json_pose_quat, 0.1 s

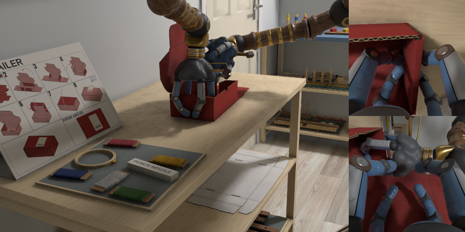R 576 -54 158, -2 100 -4, 71 4 71, 57, tips 0 -41 178, 36 0 179, 0 35 179, -41 0 179. L 559 83 22, -1 19 -98, -75 65 13, 19, tips 0 23 174, 17 -2 171, 2 -16 170, -21 2 173. Base. Camera -83 1254 485, 49 -81 -33, -86 -51 -5
{"right": {"position": [0.576, -0.054, 0.158], "rotation": [0.272, -0.269, -0.670, -0.637], "gripper": 0.057, "thumb": [0.000, -0.041, 0.178], "index": [0.036, 0.000, 0.179], "middle": [0.000, 0.035, 0.179], "ring": [-0.041, 0.000, 0.179]}, "left": {"position": [0.559, 0.083, 0.022], "rotation": [0.035, -0.411, 0.907, 0.087], "gripper": 0.019, "thumb": [0.000, 0.023, 0.174], "index": [0.017, -0.002, 0.171], "middle": [0.002, -0.016, 0.170], "ring": [-0.021, 0.002, 0.173]}, "base": [0.000, 0.000, 0.000]}

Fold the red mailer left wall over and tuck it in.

{"right": {"position": [0.578, -0.096, 0.170], "rotation": [0.274, -0.267, -0.667, -0.639], "gripper": 0.061, "thumb": [0.000, -0.040, 0.178], "index": [0.040, 0.000, 0.179], "middle": [0.000, 0.040, 0.179], "ring": [-0.040, 0.000, 0.179]}, "left": {"position": [0.559, 0.082, 0.026], "rotation": [0.030, -0.411, 0.908, 0.076], "gripper": 0.038, "thumb": [0.000, 0.033, 0.176], "index": [0.029, -0.001, 0.174], "middle": [0.001, -0.029, 0.174], "ring": [-0.032, 0.001, 0.175]}}
